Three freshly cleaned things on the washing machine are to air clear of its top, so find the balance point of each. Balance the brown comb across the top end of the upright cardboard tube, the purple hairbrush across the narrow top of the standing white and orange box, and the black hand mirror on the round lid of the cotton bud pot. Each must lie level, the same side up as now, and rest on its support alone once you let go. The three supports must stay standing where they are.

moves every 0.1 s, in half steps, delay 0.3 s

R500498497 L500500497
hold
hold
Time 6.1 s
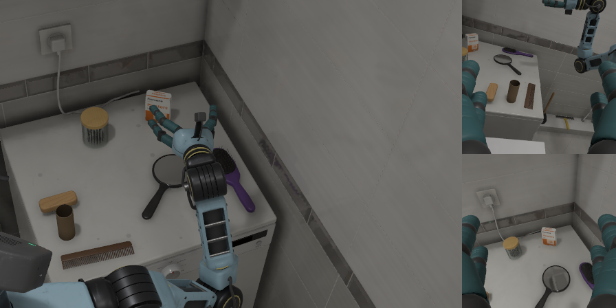C549 R505783513475520595597511523112t519434631i519566631m481566631r481434631e530844437 L375800465593509535536472411111t519566631i519434631m481434631r481566631e333840385

L500498497
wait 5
R498502496500498500500t500501500i500499500m500499500r500501500
R490520490497488498500t500512500i500488500m500488500r500512500
R481538485492478497500
R473558479489468494500t500511499i500489499m500489499r500511499
R467568477488460493500t500511499i500490499m500490499r500510499
R464572474486456492500t500512496i500489498m500489498r500511498
R461574475486456489500t500513489i500488492m500488492r500512492
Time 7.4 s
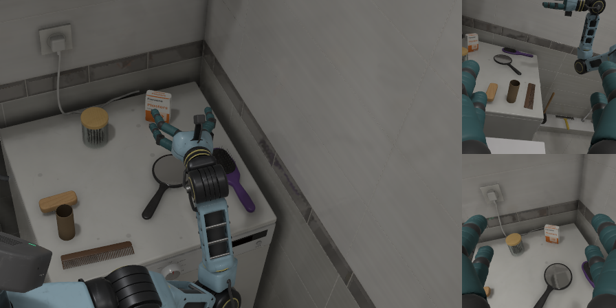C549 R504786512470521593595511528097t519444632i519557632m481557632r481443632e529846436 L375800465593509535536472411111t519566631i519434631m481434631r481566631e333840385

R461574475486456489500t500517483i500485486m500485486r500515486
R463574476487456487500t500514485i500484483m500484483r500516483
R464572474489456489500t500505494i500488487m500488487r500512487
R463574476490456487500t500503496i500495494m500495494r500505494
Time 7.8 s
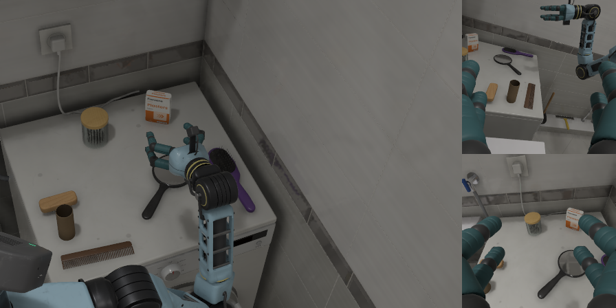C549 R497799508451530582587509549069t519459627i519544629m481544629r481456629e526851430 L375800465593509535536472411111t519566631i519434631m481434631r481566631e333840385

R463572476490456487500t500500499i500501500m500501500r500499500e493508487
R463574476491456485500t500506497i500494498m500494498r500506498
R463574476491458485500t500501499i500498498m500498498r500502498
R461574475492458484500t500505498i500491496m500491496r500509496
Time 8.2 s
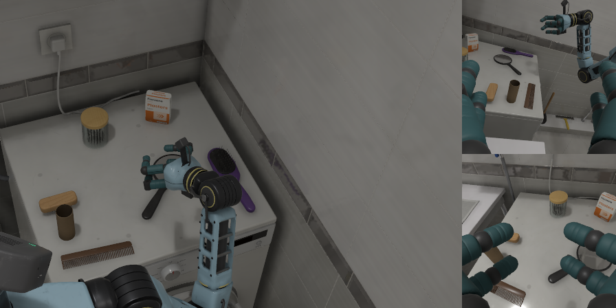C549 R491812504434539564572507569041t519471613i519528613m481528613r481472613e524854426 L375800465593509535536472411111t519566631i519434631m481434631r481566631e333840385

R461572475494456485500t500498500i500501499m500501499r500499499
R463572476495456483500
R462572478495456483500
R462572478498456483500
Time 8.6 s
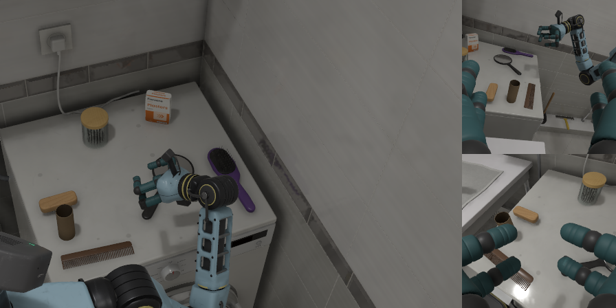C549 R485823500425547547555505583035t519474611i519526612m481526612r481474612e524855423 L375800465593509535536472411111t519566631i519434631m481434631r481566631e333840385

R462572478498456483500e523484503
R461572475498458483500e529478505
R461572475500458484500
R463574476501458483500
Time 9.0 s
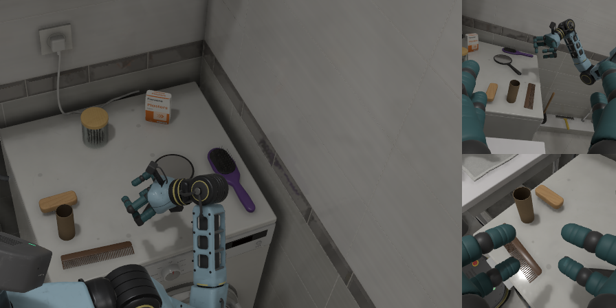C549 R478836496420555525532504595037t519473611i519526611m481526611r481474611e525854423 L375800465593509535536472411111t519566631i519434631m481434631r481566631e333840385

R462572478502456484500
R462572478502456484500
R462572478505456484500
R463572476505458484500
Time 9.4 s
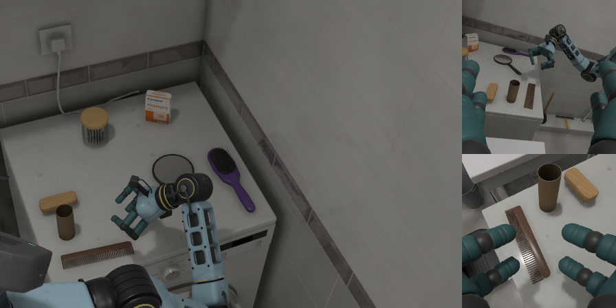C549 R470851491423564502504502600037t519473611i519527611m481527611r481473611e529851424 L375800465593509535536472411111t519566631i519434631m481434631r481566631e333840385

R466568479505464487500
R470560479505474491500
R481538485504484495500
R492518491
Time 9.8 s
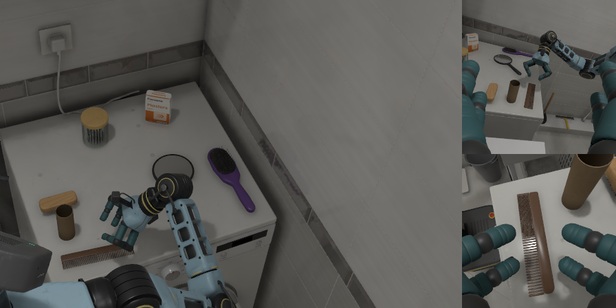C549 R465862488430570486481501598037t519473611i519527611m481527611r481473611e529849429 L375800465593509535536472411111t519566631i519434631m481434631r481566631e333840385

hold
hold
hold
hold
